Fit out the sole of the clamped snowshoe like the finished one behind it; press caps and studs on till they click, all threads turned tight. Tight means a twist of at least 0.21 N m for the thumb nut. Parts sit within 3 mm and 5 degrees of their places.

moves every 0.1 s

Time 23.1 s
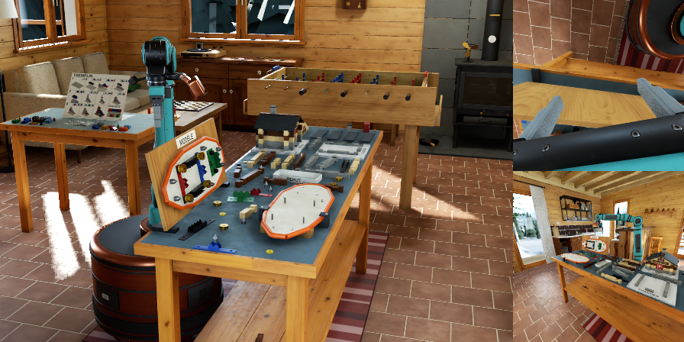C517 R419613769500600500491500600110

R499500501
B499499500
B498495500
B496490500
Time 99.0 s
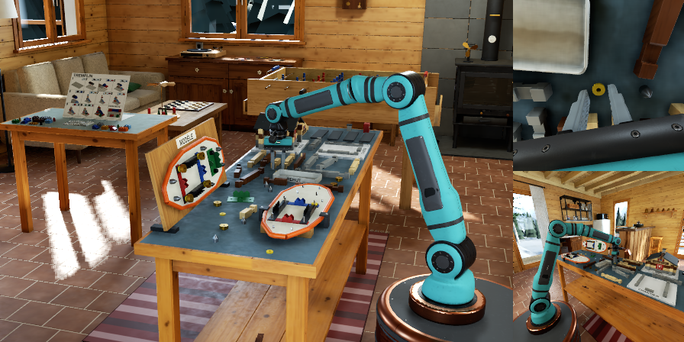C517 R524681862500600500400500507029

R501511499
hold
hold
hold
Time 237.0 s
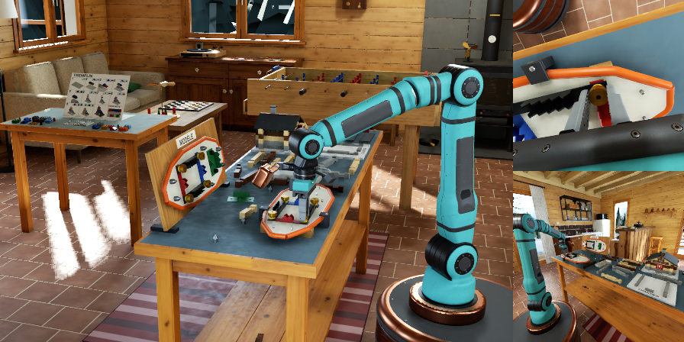C517 R539671696500600500459500409025

R501499501499575500500
R501499501500575500500
R501499501500575500500
R501499501500574500500
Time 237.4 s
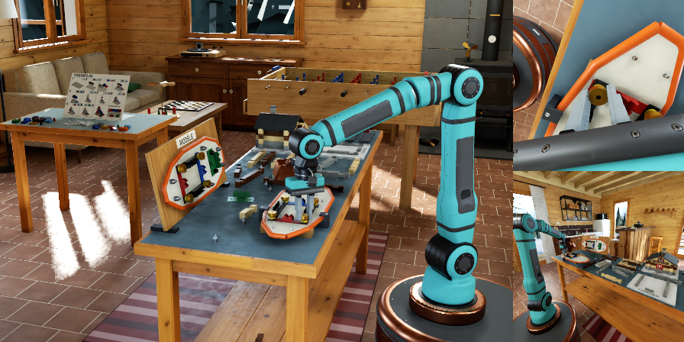C517 R539671696500600500405500469025

R501499501500574500500
R501499501500574500500
R501499501500575500500
R501499501500573500500
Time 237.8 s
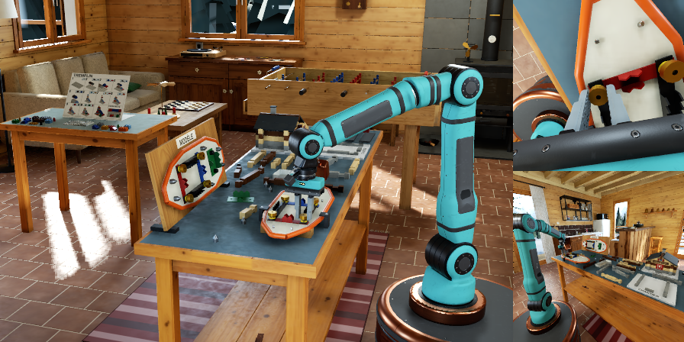C517 R539671696500600500413500549025

R501499501500559500500
R501499501500541500510
R501499501500523500509
R501499501500508500500
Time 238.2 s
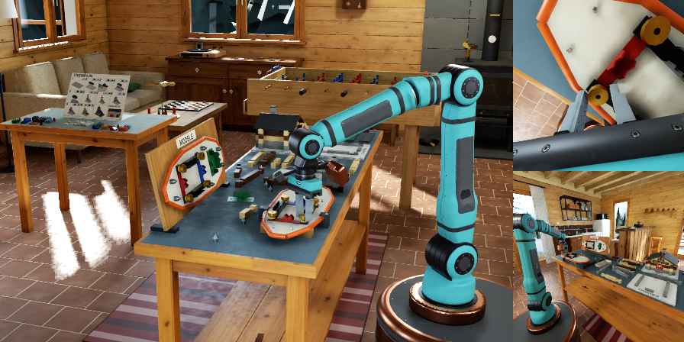C517 R539671696500600500444500583034

R501499501500482500500
R501499501500457500500
R501499501500437500500
R501499500500429500500
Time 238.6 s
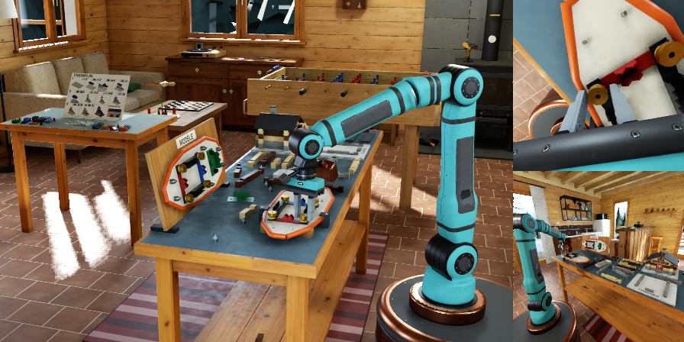C517 R539671697500600500414500551034

R501499500500426500500
R501499500500426501500
R501499500500425501500
R501498501500425501500
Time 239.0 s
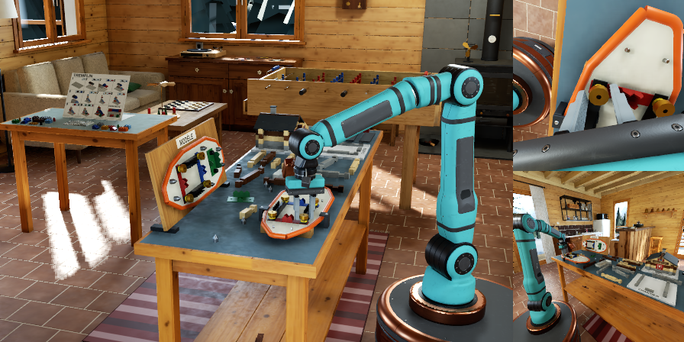C517 R539671696500600500404500470034

R501498501500425500500
R500498501500426500500
R501499500500426500500
R501499500500426501500
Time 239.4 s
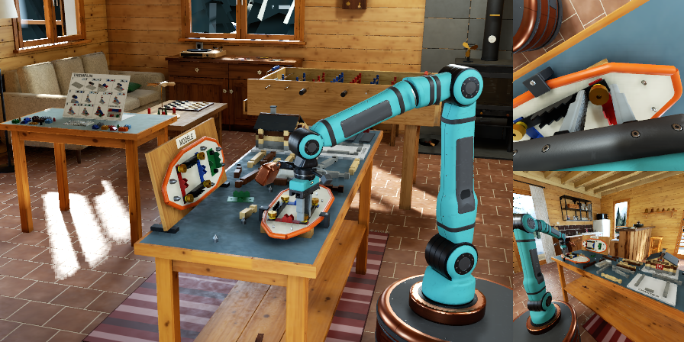C517 R539671696500600500458500409034

R501499500500425501500
R501499501500425500500
R501499501500425500500
R500499501500426500500
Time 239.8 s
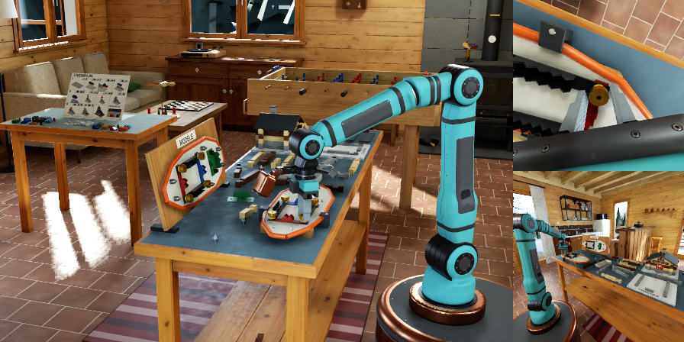C517 R539671696500600501539501408034

R501499501499426500500
R501499501500426500500
R501499500500426500500
R501499500500425500500
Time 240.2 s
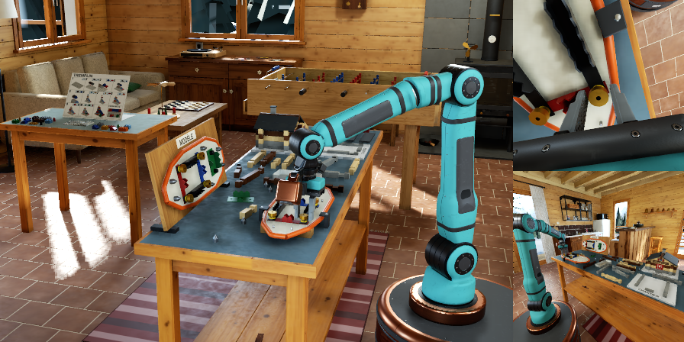C517 R539671696499600500594501466034

R500499500500425500500
R500499501500425499500
R500498501500427499500
R501498501500440499500
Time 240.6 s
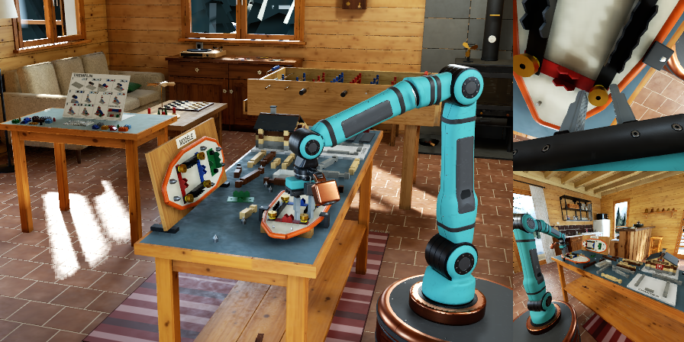C517 R539671697500600500593500538034

R501499500500457500466
R501499500500476500500
hold
hold
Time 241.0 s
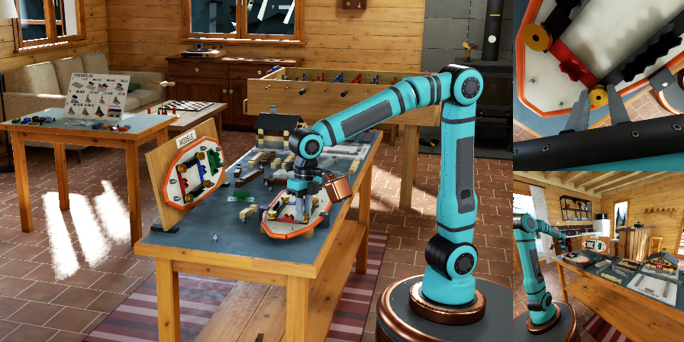C517 R539671696500600500571500570025

hold
hold
R502499501500523500500
R502499501500546500500
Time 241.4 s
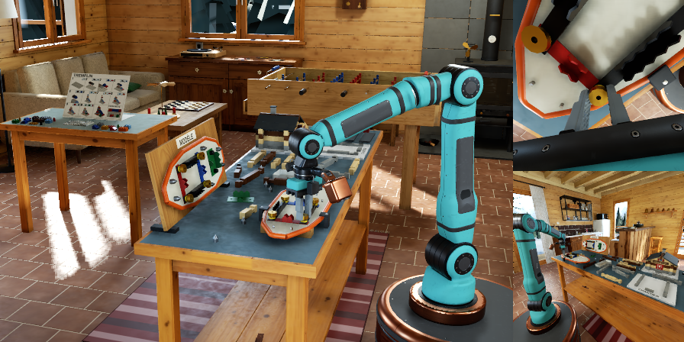C517 R539671696500600500573500568025

R502499501500566500500
R502499500500573500500
R501499500500575500500
R501499500500576500500
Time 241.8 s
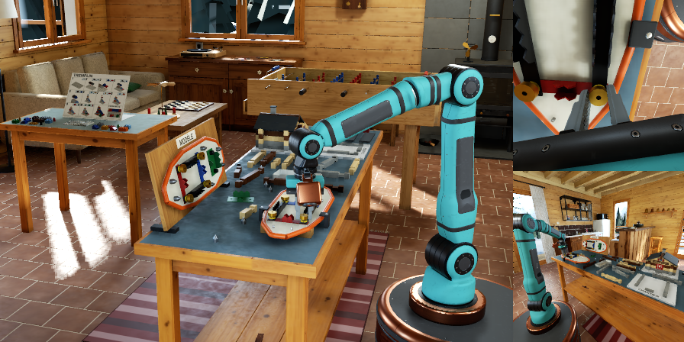C517 R539671697500600500599500489025

R501499500499576500500
R501499500499575500500
R501499500499575500500
R501499500499575500500
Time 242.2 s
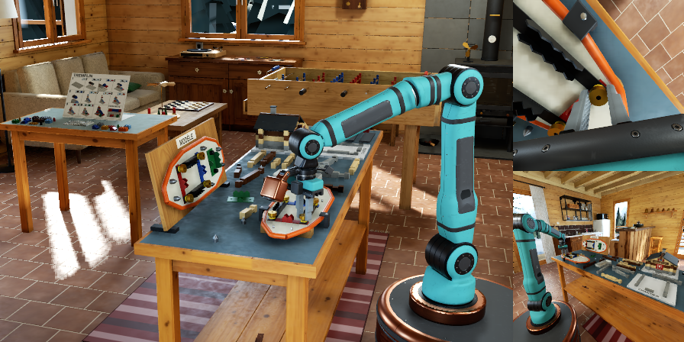C517 R539671696500600500558500419025

R500499501500575500500
R500499501500574500500
R500499501500574501500
R500499501500574501500
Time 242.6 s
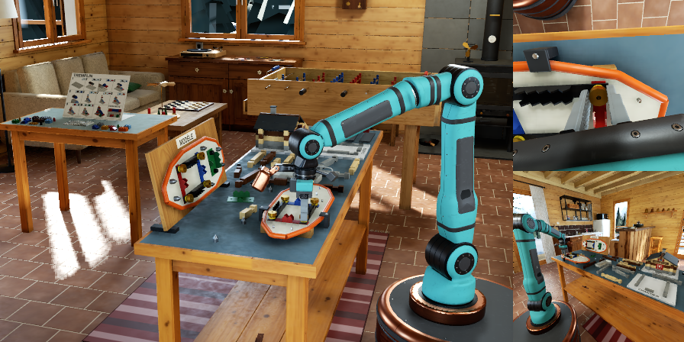C517 R539671696500600500479500402025

R500499501500575501500
R500499501500575501500
R500499502500575501500
R500499502500575501500
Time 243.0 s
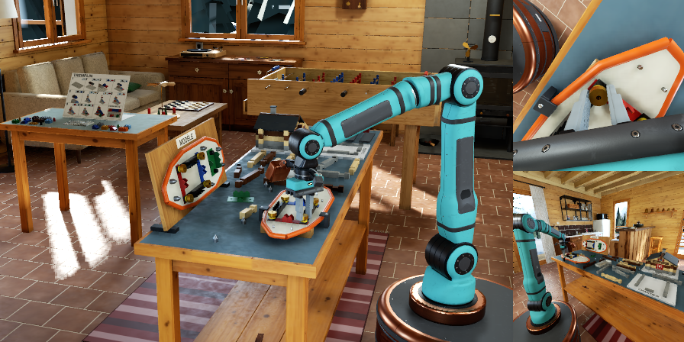C517 R539671696500600500413500450025

R501499502500574500500
R501499502500574500500
R501499502500574500500
R501499502500575500500
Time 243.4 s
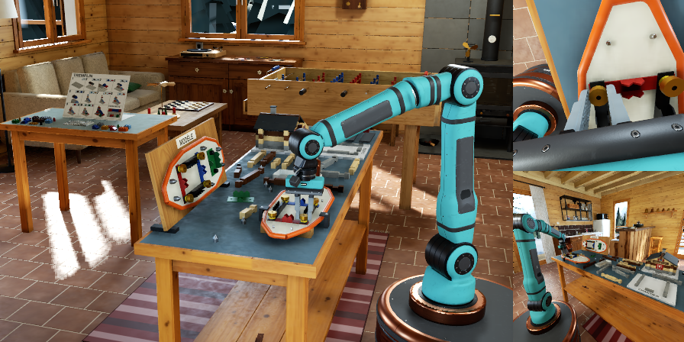C517 R539671696500600500405500530025

R501499502500573500500
R501499502500559500500
R502499502500541500510
R502499502500523500509
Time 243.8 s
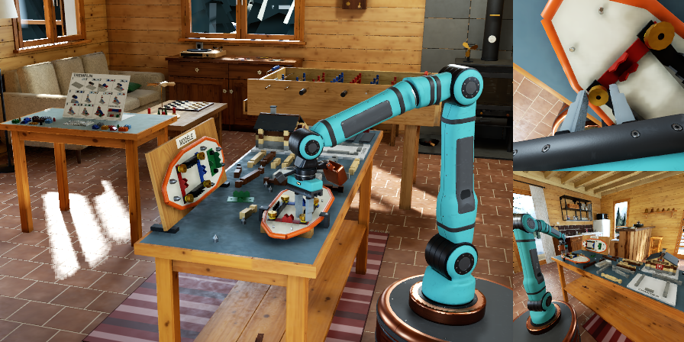C517 R539671696500600500438500578033

hold
hold
R500499500500498500500
R500499500500479500500
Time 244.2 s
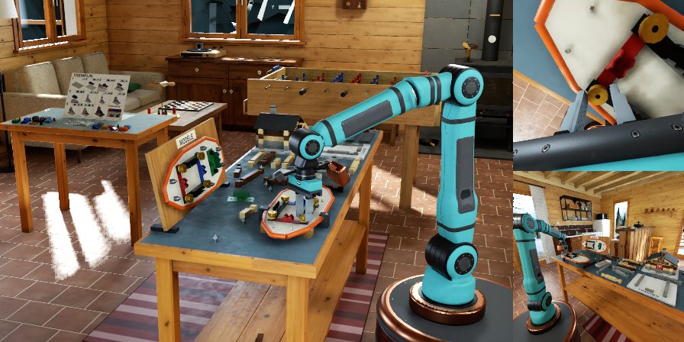C517 R539671697500600500445500583034

R501499500500456500500
R501499501500437500500
R501499501500429500500
R501499501500426500500
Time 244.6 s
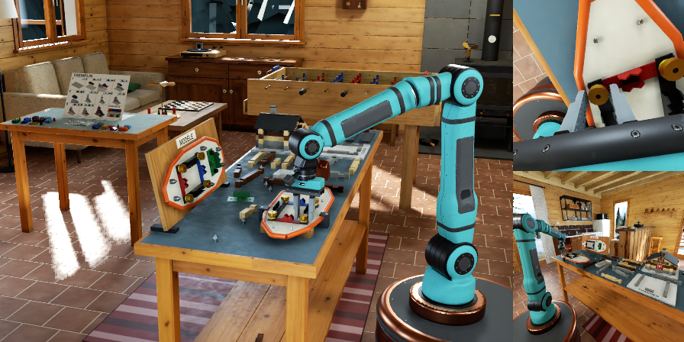C517 R539671697500600500409500541034

R501499500500426500500
R501499500500425501500
R501499500500425501500
R501499501500425501500
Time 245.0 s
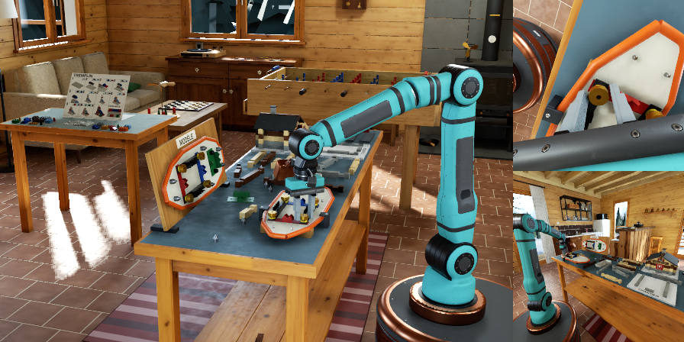C517 R539671696500600500413500451034

R501498501500426501500
R501498501500426501500
R501498500500426501500
R501499500500425500500
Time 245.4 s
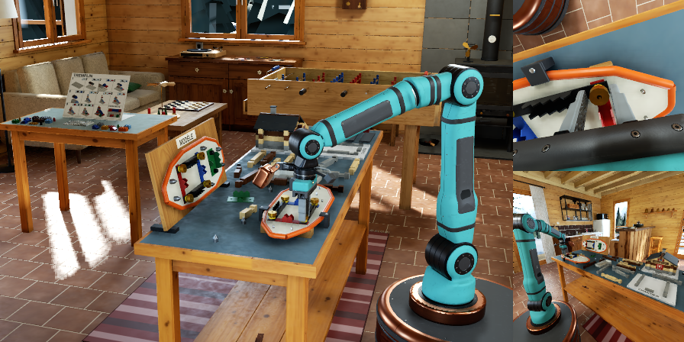C517 R539671696500600500477500403034

R501499500500425500500
R500499501500425500500
R500499501500426500500
R501499501500426500500
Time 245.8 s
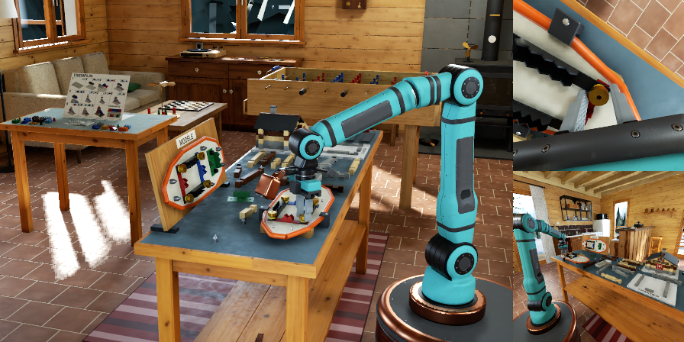C517 R539671696500600500548500412034

R501499501500426500500
R501499501500426500500
R501499501500425500500
R501499500500425500500
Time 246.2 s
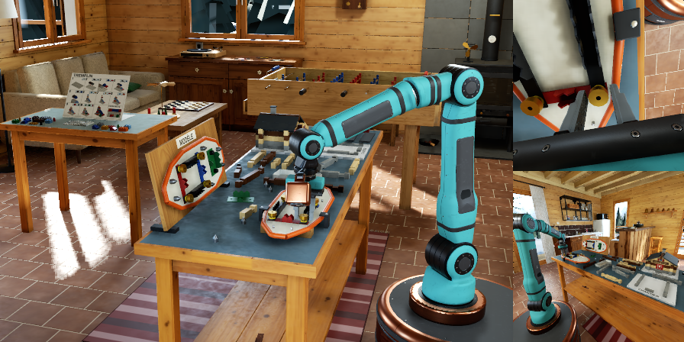C517 R539671697499600501599501487034

R501499500500425499500
R500499500500427499500
R500499501500440499500
R500499501500457500466
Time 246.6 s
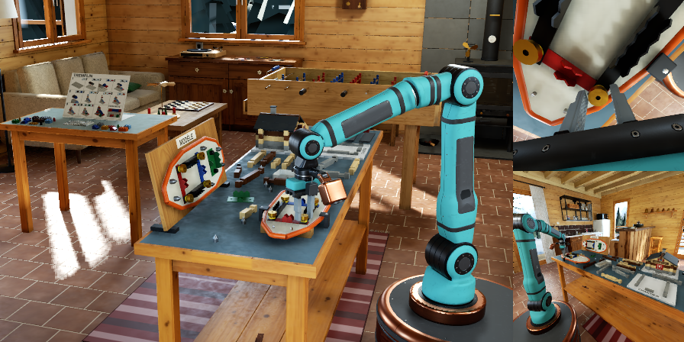C517 R539671697500600500581500559034

R501498501500476500500
hold
hold
hold
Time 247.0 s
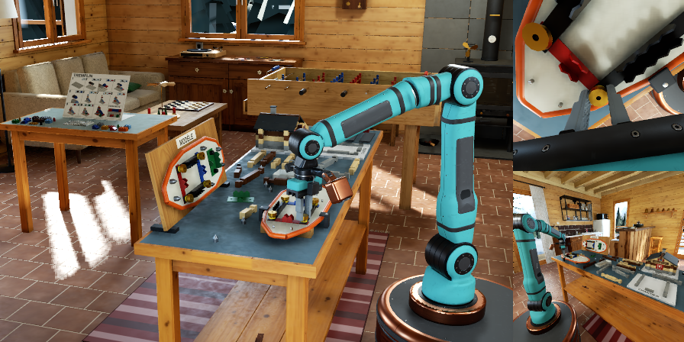C517 R539671696500600500571500570025

hold
R502498500500523500500
R502499500500546500500
R502499500500566500500
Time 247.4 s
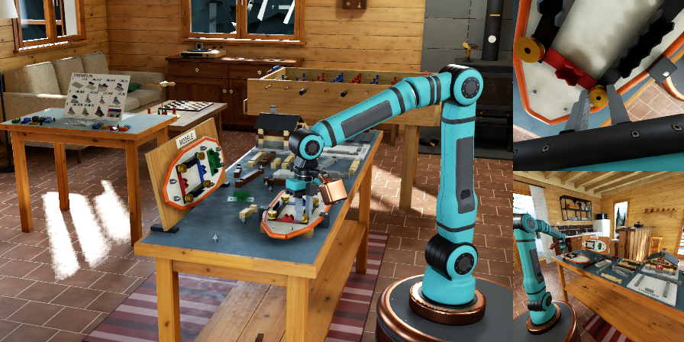C517 R539671697500600500587500549025

R502499500499573500500
R501499500499575500500
R501499500499575500500
R501499500499575500500
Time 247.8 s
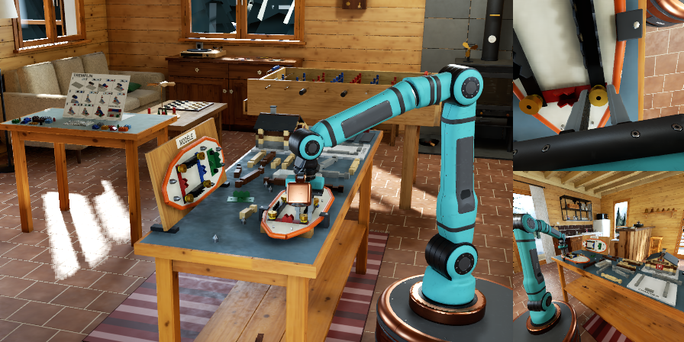C517 R539671697500600500595500469025

R501499500499574500500
R501499500499574500500
R501499500499574500500
R500499500500574501500
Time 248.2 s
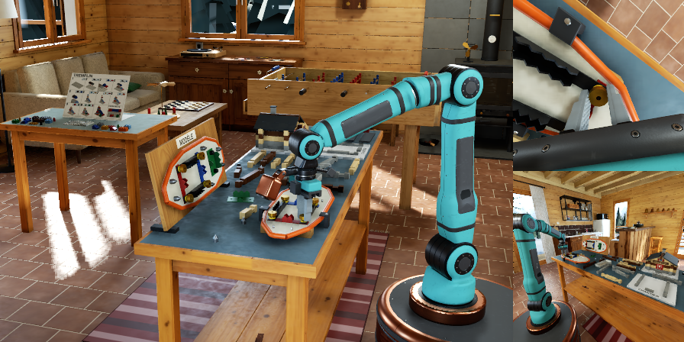C517 R539671696500600500541500409025

R500499501500574501500
R500499501500574501500
R500499501500574501500
R500499501500574501500
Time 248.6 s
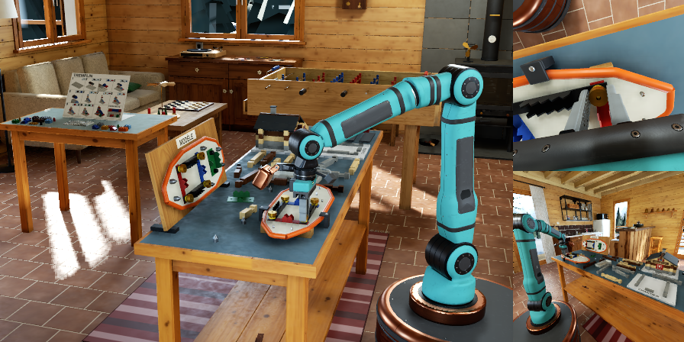C517 R539671696500600500461500408025

R500499501500573501500
R500499502500567501500
R500499502500559501500
R500498502500549501500
